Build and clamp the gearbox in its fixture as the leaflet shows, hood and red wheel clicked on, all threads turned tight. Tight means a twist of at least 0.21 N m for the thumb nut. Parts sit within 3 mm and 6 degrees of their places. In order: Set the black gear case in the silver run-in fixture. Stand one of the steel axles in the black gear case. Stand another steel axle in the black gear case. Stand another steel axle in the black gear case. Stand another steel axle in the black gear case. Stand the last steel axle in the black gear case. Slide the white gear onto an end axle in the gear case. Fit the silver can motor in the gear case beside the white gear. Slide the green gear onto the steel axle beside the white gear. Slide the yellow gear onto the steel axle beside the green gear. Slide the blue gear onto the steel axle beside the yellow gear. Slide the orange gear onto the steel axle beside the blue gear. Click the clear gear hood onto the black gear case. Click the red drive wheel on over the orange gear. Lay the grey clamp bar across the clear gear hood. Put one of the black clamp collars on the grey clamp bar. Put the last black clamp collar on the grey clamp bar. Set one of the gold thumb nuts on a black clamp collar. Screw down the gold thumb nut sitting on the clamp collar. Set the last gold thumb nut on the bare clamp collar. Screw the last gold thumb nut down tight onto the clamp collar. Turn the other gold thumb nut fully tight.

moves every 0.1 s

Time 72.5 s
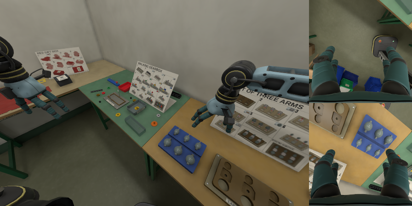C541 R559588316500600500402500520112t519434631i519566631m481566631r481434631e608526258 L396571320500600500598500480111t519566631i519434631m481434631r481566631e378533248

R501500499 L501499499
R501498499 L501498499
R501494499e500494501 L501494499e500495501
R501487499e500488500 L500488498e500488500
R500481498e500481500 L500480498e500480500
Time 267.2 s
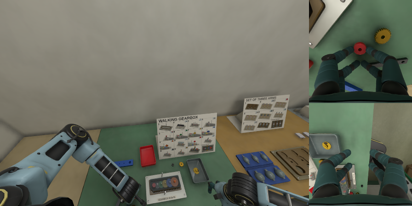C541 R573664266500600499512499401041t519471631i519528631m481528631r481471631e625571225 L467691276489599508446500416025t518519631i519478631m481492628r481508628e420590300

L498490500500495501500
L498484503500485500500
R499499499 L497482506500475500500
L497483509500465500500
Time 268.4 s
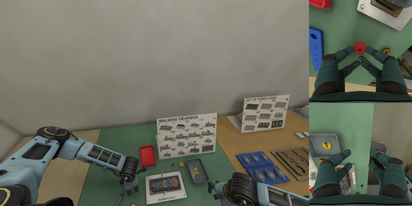C541 R573663266500600499512499401041t519471631i519528631m481528631r481471631e625571225 L467678284488599492552499415024t518519631i519478631m481492628r481508628e407586294

L503487513500455501500
L504487513500455501500
L504488514501455500500
L504488514501455500500
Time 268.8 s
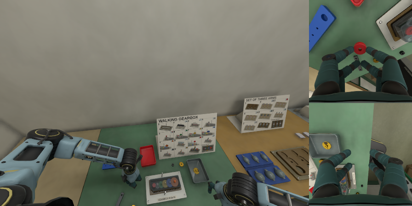C541 R573663266500600499512499401041t519471631i519528631m481528631r481471631e625571225 L468674288493599487587500451024t518519631i519478631m481492628r481508628e403586292

L504487515501455500500e492495497
L505487516500456500500
L505487517500455500500
L506487518500455500500
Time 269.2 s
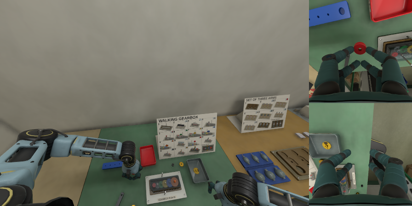C541 R573663266500600499512499401041t519471631i519528631m481528631r481471631e625571225 L470670293500599486600500500024t518519631i519478631m481492628r481508628e401584291

L505487518500455500500
R499500499 L505487519500455500500
L504487520500455500500
L504487521500455500500
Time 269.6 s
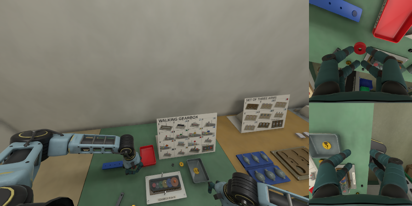C541 R573663266500600499512499401041t519471631i519528631m481528631r481471631e625571225 L472665300507599488587500549024t518519631i519478631m481492628r481508628e399583290

L504488522501455500500
L503488522501455500500
L503487522500455500500
L502487523500455500500e499496501
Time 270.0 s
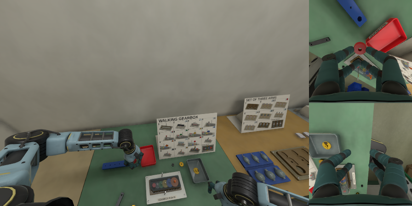C541 R572663266500600499512499401041t519471631i519528631m481528631r481471631e625571225 L473662306511599492557500582024t518519631i519478631m481492628r481508628e398583289

L501487523500455500500
L500488522501457500500
L500489520501461500500
L499491516500469500500
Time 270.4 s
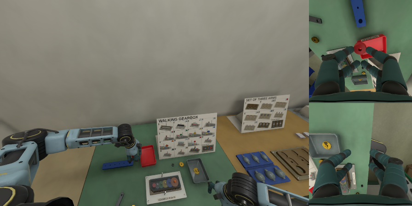C541 R572663266500600499512499401041t519471631i519528631m481528631r481471631e625571225 L474658314514599498511500599024t518519631i519478631m481492628r481508628e397582289

L499493512500478500500
L499496506500487500500
hold
hold
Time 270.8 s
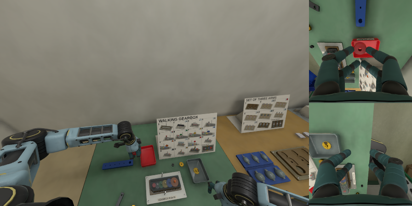C541 R572663266500600499512499401041t519471631i519528631m481528631r481471631e625571225 L473656318514599502486500599024t518519631i519478631m481492628r481508628e397582289

hold
hold
hold
B498494500
B495483499
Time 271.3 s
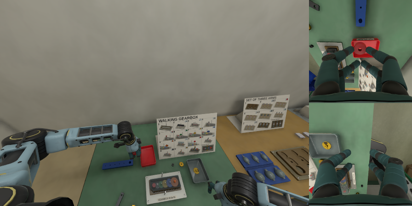C541 R573663266500600499512499401041t519471631i519528631m481528631r481471631e626571224 L474656318514599502486500599024t518519631i519478631m481492628r481508628e398582288

B492471499
Lt501493499 B488461498
B485452498
B484445497
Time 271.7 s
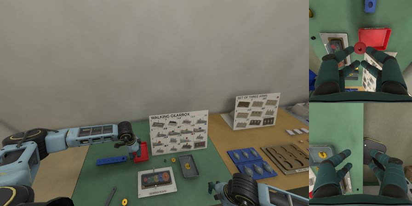C541 R573663266500600499512499401041t519471631i519528631m481528631r481471631e626571224 L474656318514599502486500599024t519520631i519479631m481492628r481508628e398582288

B483441497
Lt500494498i500510497m500497501r500503501 B482440497
Lt499495499i500508498m500495502r500505502 B482441498
B483445498
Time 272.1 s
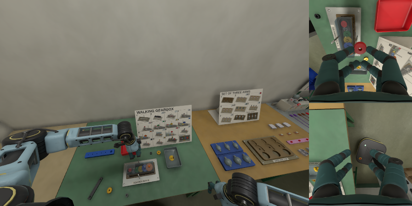C541 R572663266500600499512499401041t519471631i519528631m481528631r481471631e625571225 L473656318514599502486500599025t519520632i519479631m481490629r481510628e397582289

B485450498
R498499500 B487458498
B490468498
B494479499
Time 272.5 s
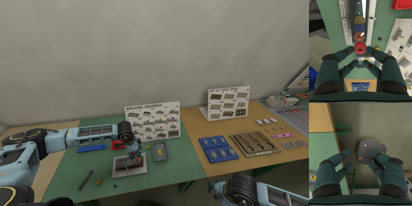C541 R572664267499600500512500401041t519471631i519528631m481528631r481471631e623571226 L473656319513599502486500599025t518520632i519478631m481487630r481513629e396582290

hold
hold
hold
hold
